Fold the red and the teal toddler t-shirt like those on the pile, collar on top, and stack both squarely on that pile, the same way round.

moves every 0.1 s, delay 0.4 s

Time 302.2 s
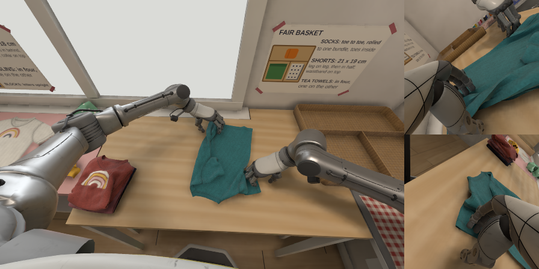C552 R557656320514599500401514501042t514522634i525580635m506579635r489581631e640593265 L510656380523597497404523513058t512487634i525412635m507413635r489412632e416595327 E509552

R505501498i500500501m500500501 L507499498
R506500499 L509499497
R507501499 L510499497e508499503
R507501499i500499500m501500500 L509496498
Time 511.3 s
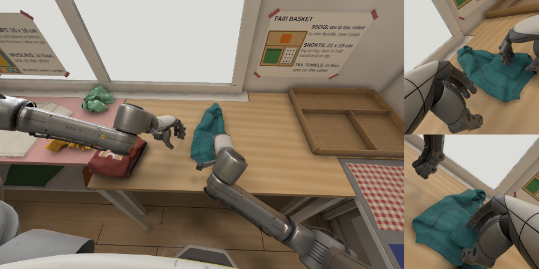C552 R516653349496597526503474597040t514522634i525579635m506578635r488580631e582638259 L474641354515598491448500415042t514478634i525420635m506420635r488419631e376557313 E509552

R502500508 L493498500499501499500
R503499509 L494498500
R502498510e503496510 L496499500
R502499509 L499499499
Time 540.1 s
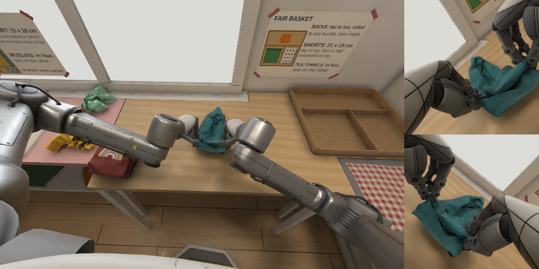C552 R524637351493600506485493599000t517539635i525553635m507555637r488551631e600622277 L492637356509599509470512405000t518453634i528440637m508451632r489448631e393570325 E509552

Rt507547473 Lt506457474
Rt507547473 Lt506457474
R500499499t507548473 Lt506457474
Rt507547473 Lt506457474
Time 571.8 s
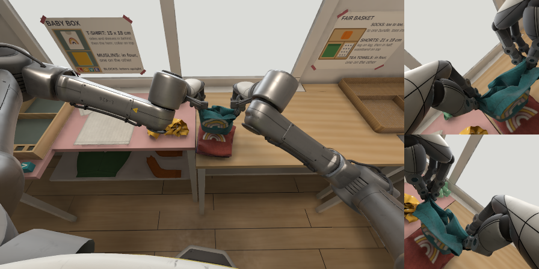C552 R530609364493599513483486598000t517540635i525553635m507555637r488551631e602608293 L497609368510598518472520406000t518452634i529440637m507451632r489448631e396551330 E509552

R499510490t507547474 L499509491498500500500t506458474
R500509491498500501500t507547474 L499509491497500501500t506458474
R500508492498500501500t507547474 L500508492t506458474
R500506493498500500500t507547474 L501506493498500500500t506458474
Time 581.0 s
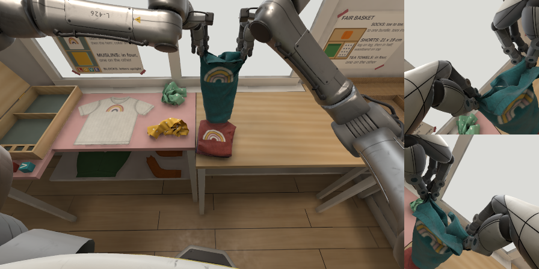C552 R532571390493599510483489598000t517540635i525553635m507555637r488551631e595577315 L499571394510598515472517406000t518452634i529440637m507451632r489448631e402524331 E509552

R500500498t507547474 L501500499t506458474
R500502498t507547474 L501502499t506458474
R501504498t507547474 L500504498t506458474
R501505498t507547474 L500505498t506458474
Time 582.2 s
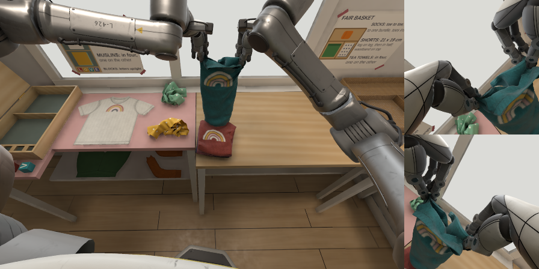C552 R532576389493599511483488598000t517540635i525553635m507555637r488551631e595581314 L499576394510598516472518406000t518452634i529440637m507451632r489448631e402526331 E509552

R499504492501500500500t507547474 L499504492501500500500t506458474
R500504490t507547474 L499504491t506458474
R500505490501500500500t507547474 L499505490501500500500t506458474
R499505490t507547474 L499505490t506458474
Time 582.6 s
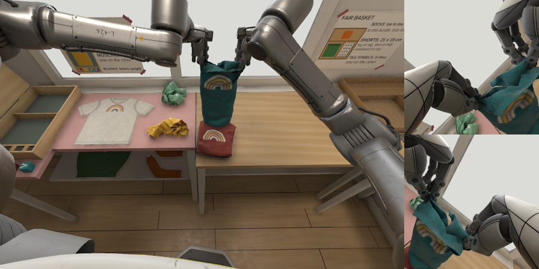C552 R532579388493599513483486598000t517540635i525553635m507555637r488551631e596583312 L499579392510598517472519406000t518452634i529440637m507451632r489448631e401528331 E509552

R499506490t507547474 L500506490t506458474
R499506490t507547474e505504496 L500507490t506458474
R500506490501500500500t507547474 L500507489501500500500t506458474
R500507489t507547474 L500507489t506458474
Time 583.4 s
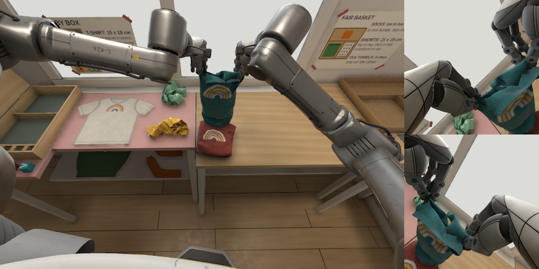C552 R531584381493599515483484597000t517540635i525553635m507555637r488551631e599589308 L498584385510598519472521406000t518452634i529440637m507451632r489448631e399533331 E509552

R500508489t507547474 L499509488t506458474
R500509488t507547474 L499509488t506458474
R499511488t507547474 L499510488t506458474
R499509488t507547474 L499509488t506458474
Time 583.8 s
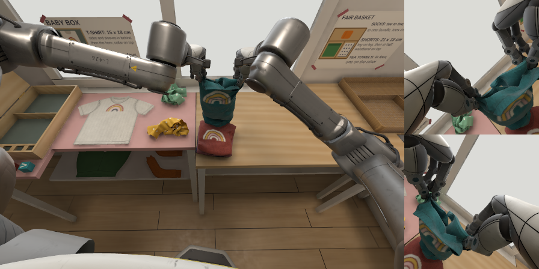C552 R531588377494599516483483597000t517540635i525554635m507555637r488551631e600592306 L498588381510597520472522407000t518452634i529440637m507451632r489448631e398534331 E509552

R499509488t507547474 L499510488t506458474
R499509489t507547474 L500510488t506458474
R499510489t507547474 L500510489t506458474
R499510489499500500500t507547474 L499509489499500500500t506458474
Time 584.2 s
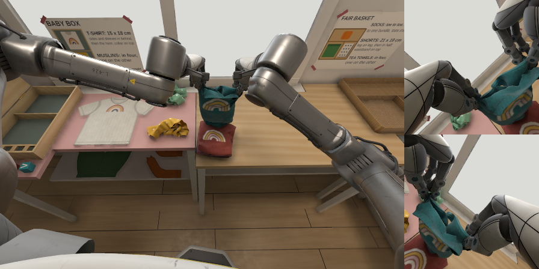C552 R530593372494598516483483597000t517540635i525554635m507555637r488551631e601597302 L497593377510597520472522407000t518452634i529440637m507451632r489448631e397538330 E509552

R499509490t507547474 L499509489t506458474
R499509490498500501500t507547474 L499510490498500500500t506458474
R499509490t507547474 L499510491t506458474e501502500
R500509490498500500500t507547474 L500509491498500501500t506458474e502502502
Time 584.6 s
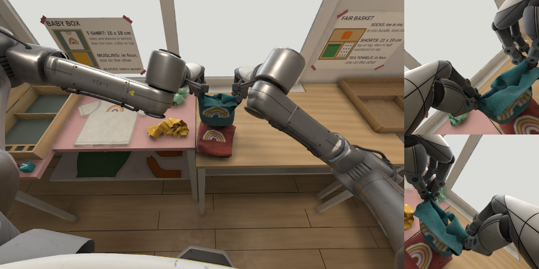C552 R530598368494599516483483597000t517540635i525554635m507555637r488551631e602601299 L497598372510597520472522407000t518452634i529440637m507451632r489448631e396542330 E509552

R500510490498500500500t507547474 L500508490498500501500t506458474e501505502
R500509491498500500500t507547474 L500509490498500500500t506458474e501506501
R499510491498500500500t507547474 L499510491498500500500t506458474
R499509491498500500500t507547474 L499509491498500500500t506458474
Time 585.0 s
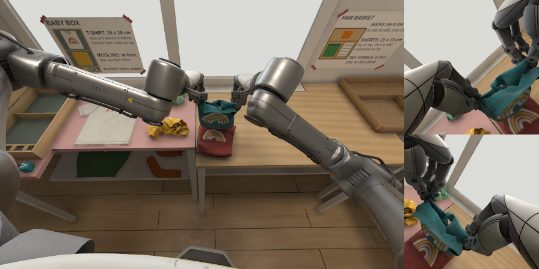C552 R529601364493599514483485598000t517540635i525553635m507555637r488551631e602603297 L497602368510598518472520406000t518452634i529440637m507451632r489448631e396543330 E509552

R500510490498500500500t507547474 L499510490498500501500t506458474
R500509491497500500500t507547474 L500509491498500501500t506458474
R500509491497500501500t507547474 L500509491497500500500t506458474
R500509491496500501500t507547474 L500509491496500500500t506458474
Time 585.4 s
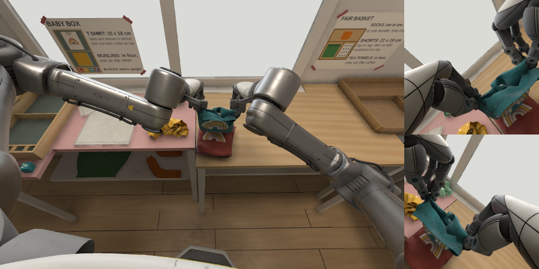C552 R529607360493599511484488598000t517540635i525553635m507555637r488551631e602607294 L496607364510598515472517405000t518452634i529440637m507451632r489448631e396547330 E509552

R500509491496500500500t507547474 L500509491496501501500t506458474
R499509491496499500500t507547474 L500509491496501501500t506458474
R499509492497499501500t507547474 L500509491497500500500t506458474
R500508492497500501500t507547473 L500508492497500500500t506458474
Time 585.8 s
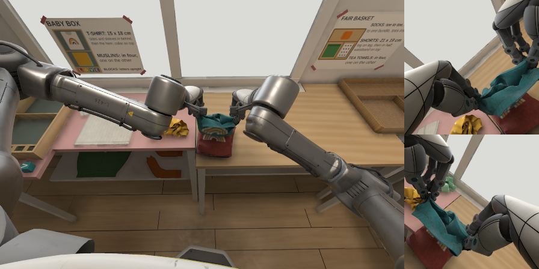C552 R529611356492599506484492598000t517540635i525553635m507555637r488551631e602609291 L496612361509599511472513405000t518452634i529440637m507451632r489448631e396550330 E509552

R501506494497500500500t507547473 L500506494497500501500t506458474
R500504496498500500500t507547474 L500503496t506458474
Rt507547474 L500501497t506458474
Rt507547474 L500500498t506458474
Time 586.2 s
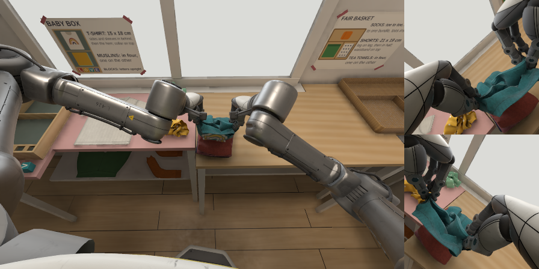C552 R529616353492600501483498599000t517540635i525553635m507555637r488551631e603611289 L496616357509599505471508404000t518452634i529440637m507451632r489448631e396552330 E509552

Rt507547473 Lt506458474
Rt507547473 Lt506458474
R501499498t507547474 Lt506458474
Rt507547474 Lt506458474
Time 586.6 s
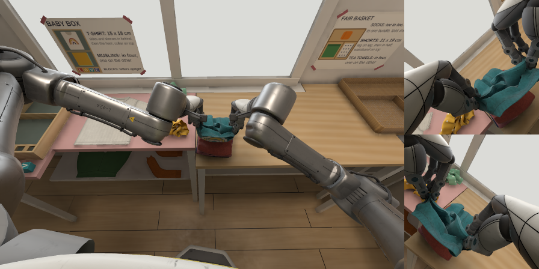C552 R529617352492600498483500599000t517540635i525553635m507555637r488551631e602612288 L496618356508600503471505404000t518452634i529440637m507451632r489448631e396553330 E509552

Rt507547474 Lt506458474
R500499499t507547473 Lt506458474
Rt507547473 Lt506458474
Rt507547474 Lt506458474
Rt507547474 Lt506458474
Rt507547474 Lt506458474
Rt507547473 Lt506458474
Rt507547473 Lt506458474
Rt507547474 Lt506458474
Rt507547474 Lt506458474
Rt507547474 Lt506458474
Rt507547473 Lt506458474
Rt507547473 Lt506458474
Rt507547474 Lt506458474
Rt507547474 Lt506458474
Rt507547474 Lt506458474
Rt507547473 Lt506458474
Rt507547473 Lt506458474
R501499501t507547474 L500499501t506458474
R501499504499500500500t507547474 L501499504499500500500t506458474
R502500507498500500500t507547474 L502500507498500500500t506458474e502494502
R502501510498500501500t507547473 L502501511497500500500t506458474
R502501513498500501500t507547473 L502501513497500500500t506458474
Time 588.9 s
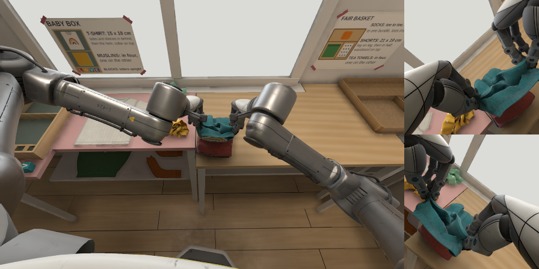C552 R529617352492600498483500599000t517540635i525553635m507555637r488551631e603612288 L496617356508600503471505404000t518452634i529440637m507451632r489448631e396553330 E509552

R502501514497500500500t507547474 L503501513497500500500t506458474
R503503514497500500500t507547474 L503502514497500501500t506458474
R503503514497500501500t507547474 L503503514497500501500t506458474
R503504513497500501500t507547474 L503504514497500500500t506458474
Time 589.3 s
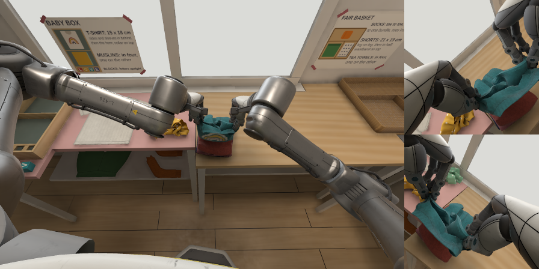C552 R529617356491599495483503599000t517540635i525553635m507555637r488551631e602611290 L496617360508600500471502404000t518452634i529440637m507451632r489448631e397550331 E509552

R503505513497500501500t507547473 L503504513497500500500t506458474
R503505514497500500500t507547473 L502505513497500501500t506458474
R502506514496500500500t507547473 L502506514496500501500t506458474e510498505
R502508514496500501500t507547474 L502508514496500500500t506458474e510498505
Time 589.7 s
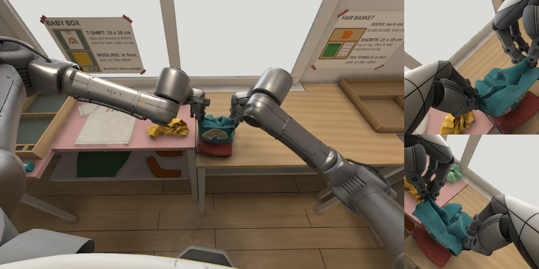C552 R530619362490599490483508598000t517540635i525553635m507555637r488551631e601609293 L497619366507600494471496404000t518452634i529440637m507451632r489448631e399549332 E509552

R503509513496501501500t507547474 L503509513496500500500t506458474
R503509512496501501500t507547474 L503509513496500501500t506458474
R502509512497500501500t507547473 L502508512496499501500t506458474
R502510511497500500500t507547473 L502509511497499500500t506458474
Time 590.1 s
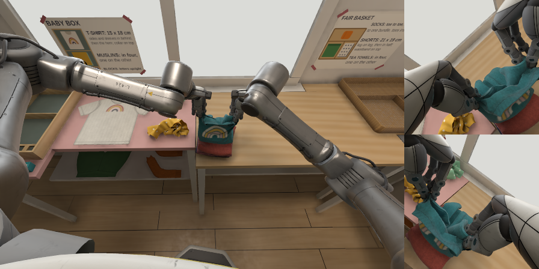C552 R531622369490598484483514597000t517540635i525553635m507555637r488551631e599607296 L498622373506599488471490405000t518452634i529440637m507451632r489448631e402549333 E509552

R503509511496500500500t507547474 L502509510497500500500t506458474
R502509510496500501500t507547474 L502509510496500501500t506458474
R502510510497500501500t507547474 L502510510496500501500t506458474
R502510509497500500500t507547473 L502510509497500500500t506458474
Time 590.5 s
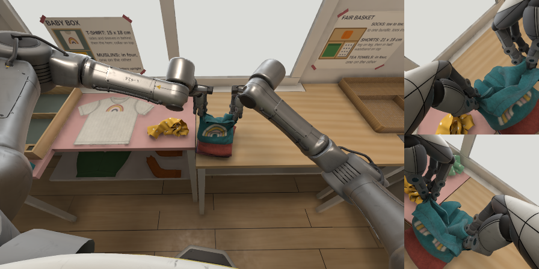C552 R532627374489597477483520596000t517540635i525553635m507555637r488551631e597605298 L499627379505598481472484405000t518452634i529440637m507451632r489448631e406549335 E509552

R502510508496500500500t507547473 L502510508497500500500t506458474
R502510508496500501500t507547473 L501510508496500501500t506458474
R502510508497500501500t507547474 L501510508496500501500t506458474
R502510507497500500500t507547474 L502510507497500500500t506458474
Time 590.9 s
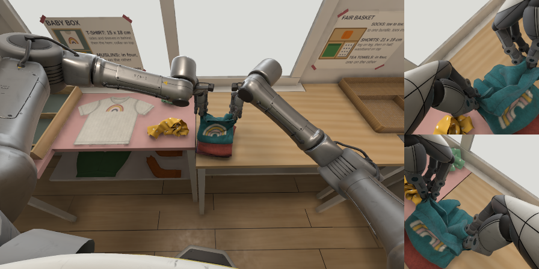C552 R533631379488595471483526595000t517540635i525553635m507555637r488551631e594603301 L500631383505597475472478407000t518452634i529440637m507451632r489448631e410550337 E509552

R502509506497501500500t507547473 L502509506497500500500t506458474
R501508505497501501500t507547473 L501508505497500501500t506458474
R501508504498500501500t507547473 L501508505498500501500t506458474e513503503
R501508504498500500500t507546474 L501508504498500501500t506458474
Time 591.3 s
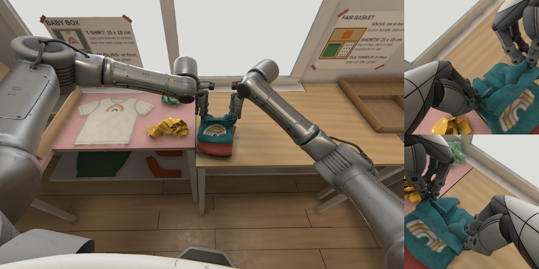C552 R534636383487593465482532593000t517540635i525553635m507555637r488551631e591602303 L500636387504595469472472408000t518452634i529440637m507451632r489448631e415552338 E509552

R502508504498500500500t507546474 L501508504498500500500t506458474
R501508503498500500500t507546474 L501507503498500500500t506458474
R500506503498500500500t507546474 L501506502498500500500t506458474
R501504501t507546474 L501505501t506458474
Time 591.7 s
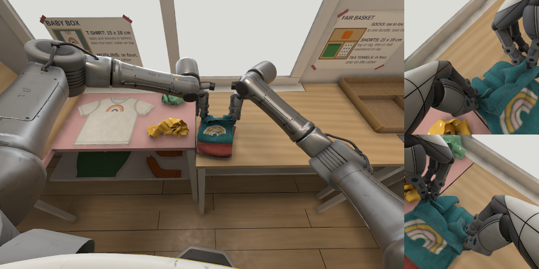C552 R534641385486591461482536591000t517540635i525553635m507555637r488551631e589601305 L501641390503594465472467410000t518452634i529440637m507451632r489448631e419555339 E509552

R501503500499500500500t507546474 L500503500499500501500t506458474
Rt507546474 L500501500t506458474
Rt507546474 Lt506458474
Rt507546474 Lt506458474
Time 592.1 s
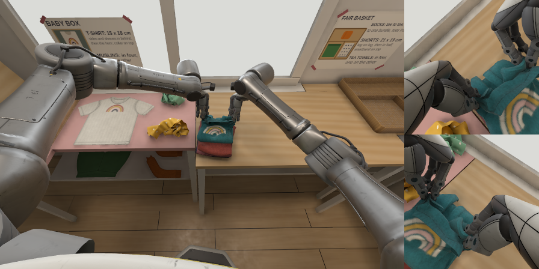C552 R534644387486590458482540590000t517540635i525553635m507555637r488551631e586599307 L501645391503592462472464411000t518452634i529440637m507451632r489448631e422557340 E509552

Rt507546474 L500499498t506458474
Rt507546474 Lt506458474
Rt507546474 Lt506458474
Rt507546474 Lt506458474
Rt507546474 Lt506458474
Rt507546474 Lt506458474
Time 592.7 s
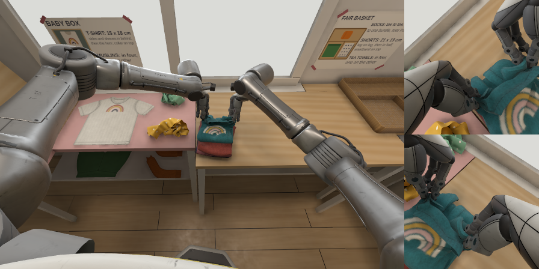C552 R534645388486589457482541590000t517540635i525553635m507555637r488551631e585599307 L501645392502592461472463411000t518452634i529440637m507451632r489448631e424557340 E509552

Rt507546474 Lt506458474
Rt507546474 Lt506458474
Rt507546474 Lt506458474
Rt507546474 Lt506458474
Rt507546474 Lt506458474
Rt507546474 Lt506458474
Rt507546474 Lt506458474
Rt507546474 Lt506458474
Rt507546474 Lt506458474
Rt507546474 Lt506458474
Rt507546474 Lt506458474
Rt507546474 Lt506458474
Rt507546474 L500498498t506458474
R500497497t507546474 L500496497t506458474
R500494496501500500500t507546474 L500493496501500500500t506458474
R500491494t507546474 L499491494t506458474
R500489492501500500500t507546474 L499490492501500500500t506458474
R499489491502500500500t507546474 L499490491502500499500t506458474
R499491491t507546474 L499491491t506458474
R499494490501500500500t507546474 L498494490501500500500t506458474
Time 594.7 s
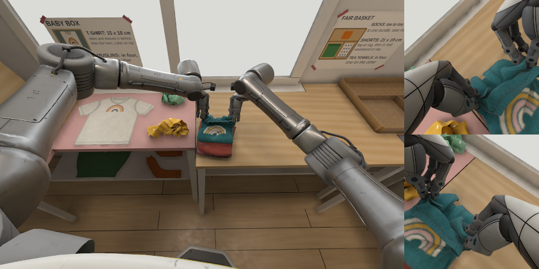C552 R534644387486589457482540590000t517540635i525553635m507555637r488551631e586599306 L501644391503592461472463411000t518452634i529440637m507451632r489448631e423557340 E509552

R499497489t507546474 L498497489t506458474
R498499487t507546474 L499499487t506458474
R498499487t507546474 L499500486t506458474e498497500
R499500488t507546474e505502497 L499500489t506458474e498499500
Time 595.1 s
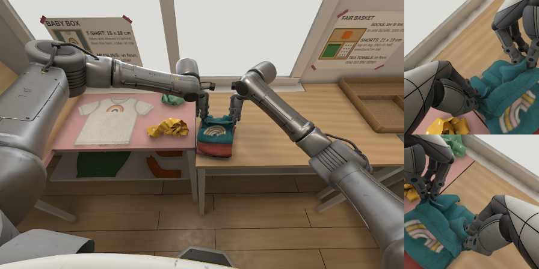C552 R534640384486591460483538591000t517540635i525553635m507555637r488551631e589601305 L501640388503593464472466410000t518452634i529440637m507451632r489448631e419554339 E509552

R500502491t507546474 L499501492t506458474e500501500
R500504497499499500500t507546474 L500504496499500500500t506458474e504504501
R500506500498500500500t507546474 L500506500498500500500t506458474
R500508503498500500500t507546474 L500508502498500500500t506458474
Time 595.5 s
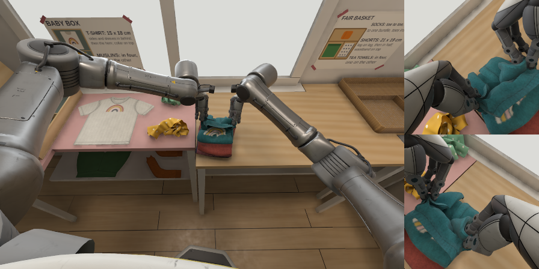C552 R533639379486591460483537591000t517540635i525553635m507555637r488551631e591603302 L500640383503593464472466410000t518452634i529440637m507451632r489448631e416553339 E509552

R500509503498500500500t507546474 L501509503498500501500t506458474
R501507504498500501500t507546474 L501508504498500501500t506458474
R502506504498500501500t507546474 L501506504498500500500t506458474
R502505504498500500500t507546474 L501504505498500500500t506458474
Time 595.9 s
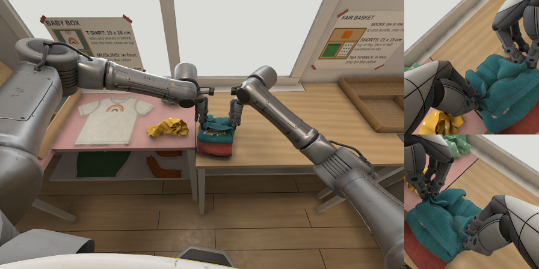C552 R533641378487590459483539591000t517540635i525553635m507555637r488551631e592604302 L500641382503593463472465411000t518452634i529440637m507451632r489448631e416554339 E509552

R501503505498500500500t507546474 L501503506t506458474
R501502507t507546474 L501502506499500500500t506458474
R501501506499500500500t507546474 L501502505498500500500t506458474
R500501504t507546474 L501501504t506458474
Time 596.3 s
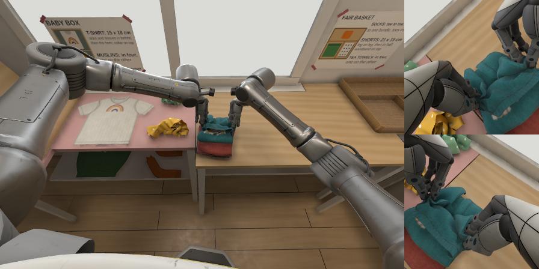C552 R533645380486588456482542589000t517540635i525553635m507555637r488551631e589603303 L500645384503591459472462412000t518452634i529440637m507451632r489448631e419556339 E509552

R500500503t507546474 L500500503500500501500t506458474
R501499500500500500500t507546474 Lt506458474
Rt507546474 Lt506458474
Rt507546474 L501499498500500500500t506458474
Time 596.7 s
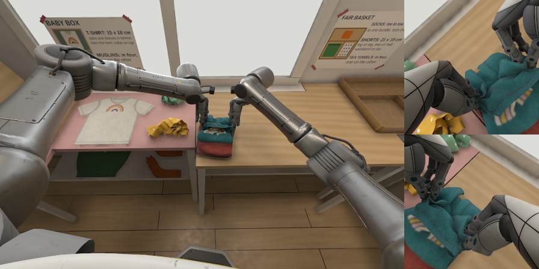C552 R534646383486587453482544588000t517540635i525553635m507555637r488551631e587601305 L501647387503590457472459413000t518452634i529440637m507451632r489448631e422557340 E509552

R500499499t507546474 Lt506458474
Rt507546474 L500499499t506458474
Rt507546474 Lt506458474
Rt507546474 Lt506458474
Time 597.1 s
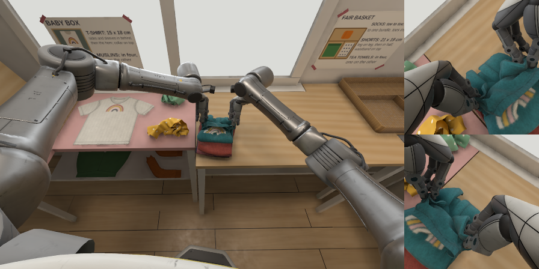C552 R534647383486587453482545588000t517540635i525553635m507555637r488551631e586600306 L501647388502590457473459413000t518452634i529440637m507451632r489448631e423558340 E509552

R500497499t507546474 L500497499t506458474
R500491499t507546474e497489503 L500491499t506458474e504492501
R500483498t507546474e497481502 L500482498t506458474e505484501
R500477498t507546474e497476502 L500476498t506458474e504479501
R500476498t507546474e497476503 L500476498t506458474e504480501
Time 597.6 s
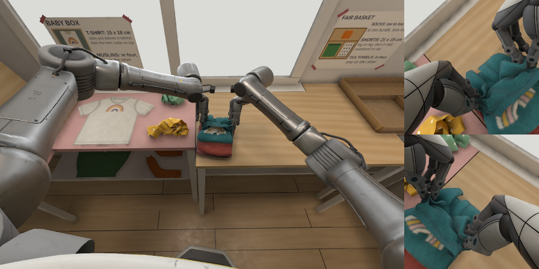C552 R534647384486587453482545588000t517540635i525553635m507555637r488551631e586600306 L501647388502590456473459413000t518452634i529440637m507451632r489448631e423558340 E509552

R501478499t507546474e497477503 L500479499t506458474e504482501
R501485499t507546474e496482502 L500486499t506458474e505488501
Rt507546474 Lt506458474
Rt507546474 Lt506458474
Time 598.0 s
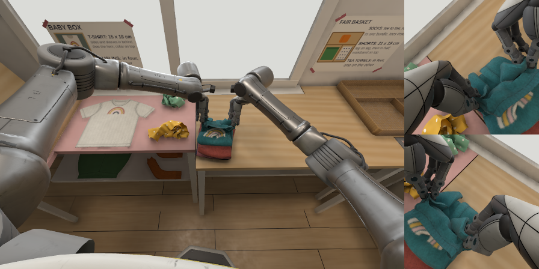C552 R534647383486587453482545588000t517540635i525553635m507555637r488551631e586600306 L501647387502590456473459413000t518452634i529440637m507451632r489448631e423557340 E509552

Rt507546474 Lt506458474
Rt507546474 Lt506458474
Rt507546474 Lt506458474
Rt507546474 Lt506458474
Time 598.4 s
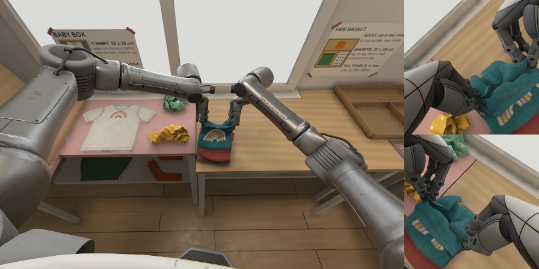C552 R534647384486587453482545588000t517540635i525553635m507555637r488551631e586600306 L501648388502590456473459413000t518452634i529440637m507451632r489448631e423558340 E509552

Rt507546474 Lt506458474
Rt507546474 Lt506458474
Rt507546474 Lt506458474
Rt507546474 Lt506458474
Rt507546474 Lt506458474
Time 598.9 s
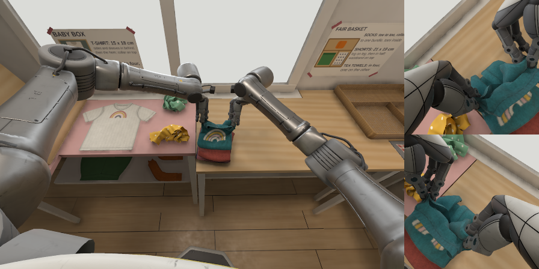C552 R534647384486587453482545588000t517540635i525553635m507555637r488551631e586600306 L501647388502590456473459413000t518452634i529440637m507451632r489448631e423557340 E509552

Rt507546474 Lt506458474
Rt507546474 Lt506458474
Rt507546474 Lt506458474
Rt507546474 Lt506458474
Rt507546474 Lt506458474
Rt507546474 Lt506458474
Rt507546474 Lt506458474
Rt507546474 Lt506458474
R500498497t507546474 L500497498t506458474
R499495496502500500500t507546474 L500494496502500500500t506458474
R499491494505500499500t507546474 L499491493505500499500t506458474
R498487490507500499500t507546474 L498487490507500499500t506458474
R497484488509500499500t507546474 L498484489509500499500t506458474
R497482488510500499500t507546474 L498482488510500498500t506458474
R498481488509500499500t507546474 L498481487510500498500t506458474
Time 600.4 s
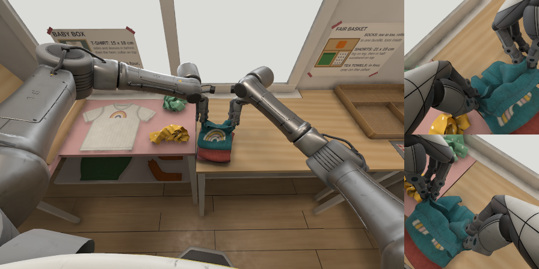C552 R534646383486588455482543589000t517540635i525553635m507555637r488551631e587601305 L501646387502591458473461412000t518452634i529440637m507451632r489448631e422557340 E509552

R498480489509500499500t507546474 L498481488509500499500t506458474
R498481489509500499500t507546474 L498481488509500499500t506458474
R497480488509499499500t507546474 L498480487509500498500t506458474e486494495
R498479487509499499500t507546474 L498479488509500498500t506458474
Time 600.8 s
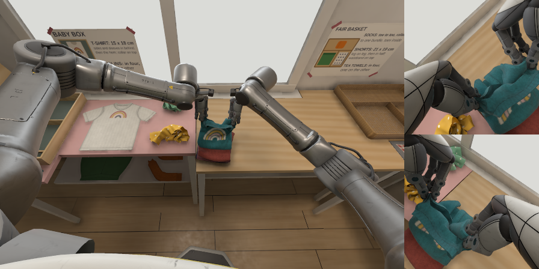C552 R533639379488594468483530594000t517540635i525553635m507555637r488551631e592604301 L500639383504596472472474408000t518452634i529440637m507451632r489448631e414554338 E509552

R498478489509500499500t507546474 L498478490509500499500t506458474
R498477494508500499500t507546474 L498478493508500499500t506458474
R499477499506500499500t507546474 L499478498506500499500t506458474
R500477503506500499500t507546474 L500477503505500500500t506458474
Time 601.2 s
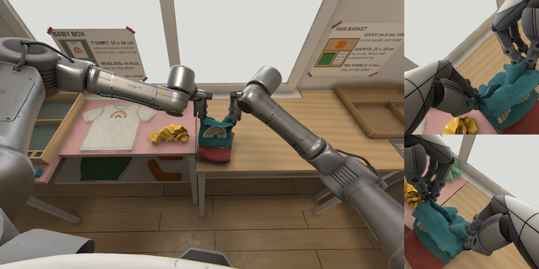C552 R532630375489598482483516597000t517540635i525553635m507555637r488551631e597606297 L499630379506599486472489405000t518452634i529440637m507451632r489448631e407552335 E509552

R501476506506500499500t507546474 L500476506506500500500t506458474
R501476508505500499500t507546474 L501476508506500499500t506458474
R501477508505500499500t507546474 L501477508505500499500t506458474e500489501
R501477509505500499500t507546474 L501478509504500499500t506458474e501487501
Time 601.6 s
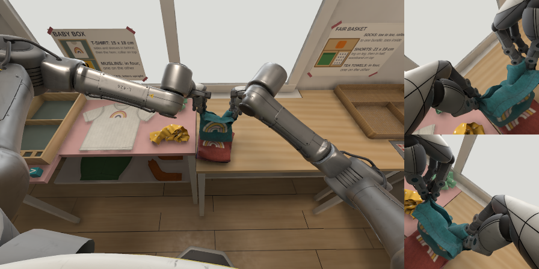C552 R531621374491599493483505598000t517540635i525554635m507555637r488551631e599606296 L499621378508600498472500404000t518452634i529440637m507451632r489448631e403550334 E509552

R502478511504500500500t507546474 L502478511504500500500t506458474
R502479513503500500500t507546474 L502478513503500500500t506458474
R502480515503500500500t507546474 L502480514503500500500t506458474
R502480515503500500500t507546474 L502480515503500499500t506458474
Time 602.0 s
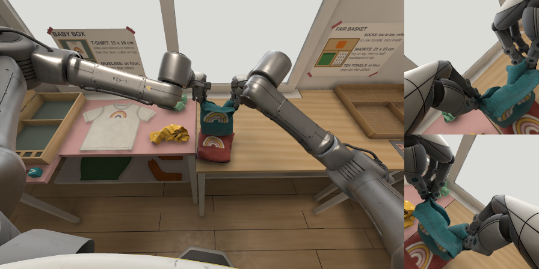C552 R531611378492600501483497599000t517541635i525554635m507555637r488551631e599603299 L499611382509599506472508404000t518452634i529440637m507451632r489448631e402545333 E509552

R502482514503500500500t507546474 L502481514503500499500t506458474
R502482513503500500500t507546474 L501482514503500500500t506458474
R502483513502500500500t507546474 L502483513502500500500t506458474
R502484513t507546474e498484511 L503485513t506458474
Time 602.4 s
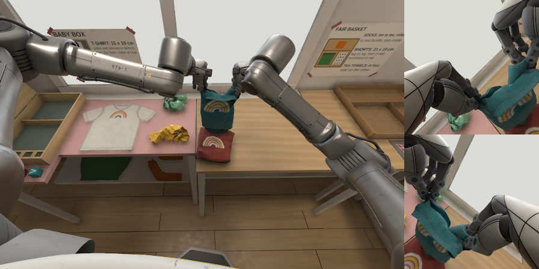C552 R532602385492600506483493598000t517541635i525554635m507555637r488551631e598597304 L499602389509599510472513405000t518452634i529440637m507451632r489448631e402541333 E509552

R502486514501500500500t507546474 L502486514501500500500t506458474
R502486514t507546474 L502485514t506458474e509491503
R502486512502500500500t507546474 L502486511t506458474e506492502
R502486508t507546474 L501487508501500499500t506458474e506495502
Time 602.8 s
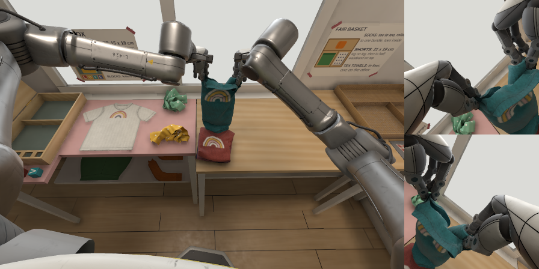C552 R533595392492599508483490598000t517541635i525554635m507555637r488551631e596592308 L500595396510599513472515405000t518452634i529440637m507451632r489448631e404537334 E509552

R501486504t507546474 L501486505t506458474
R500486501t507546474 L500485501501500500500t506458474
R500485498t507546474 L500485498t506458474
R500485496t507546474 L500485496t506458474
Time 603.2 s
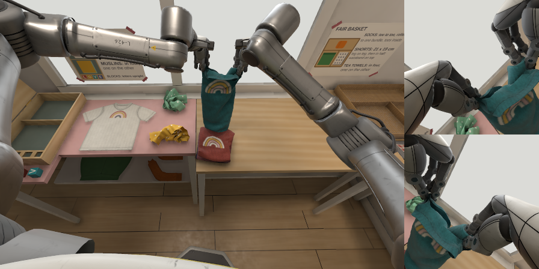C552 R533590398493599510483489598000t517541635i525554635m507555637r488551631e595586311 L501590402510599514472516405000t518452634i529440637m507451632r489448631e406533334 E509552

R500487495t507546474 L500487495t506458474
R500491493t507546474 L500491493t506458474
R500495492t507546474 L499496492t506458474
R500499491t507546474 L499499491t506458474
